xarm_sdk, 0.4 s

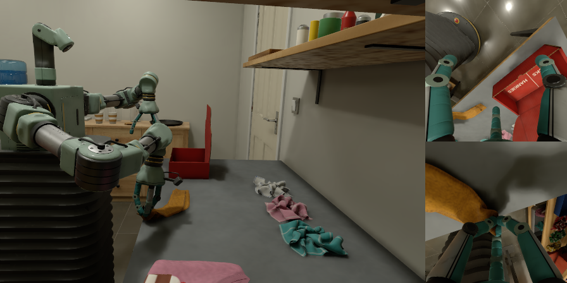R 396 -209 34, -14 -13 -98, -72 -67 19, 0, tips 0 -6 148, 7 4 148, -9 7 149. L 338 331 199, 0 0 -100, 26 97 0, 142, tips 0 82 147, 71 -41 147, -71 -41 147. Base. Camera 517 -1080 443, 9 98 -20, 100 -9 4
right.set_servo_cartesian([395.7, -208.6, 34.4, 169.2, 0.1, -46.7])
right.set_gripper_position(2)
right.move_thumb(0.0, -5.7, 147.9)
right.move_index(6.6, 4.0, 148.5)
right.move_middle(-8.8, 6.8, 149.1)
left.set_servo_cartesian([337.9, 330.6, 198.9, 180.0, -0.1, 165.0])
left.set_gripper_position(850)
left.move_thumb(0.0, 82.0, 146.6)
left.move_index(71.1, -41.0, 146.5)
left.move_middle(-71.1, -41.0, 146.5)
base.move(0.0, 0.0, 0.0)

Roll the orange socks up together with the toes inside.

right.set_servo_cartesian([401.2, -204.2, 39.7, 151.1, -0.3, -46.7])
right.set_gripper_position(210)
right.move_thumb(0.0, 20.7, 130.5)
right.move_index(-23.9, -13.7, 121.9)
right.move_middle(24.6, -14.2, 122.1)
left.set_servo_cartesian([337.9, 330.8, 198.8, 180.0, -0.1, 165.0])
base.move(-0.1, 0.1, 0.0)
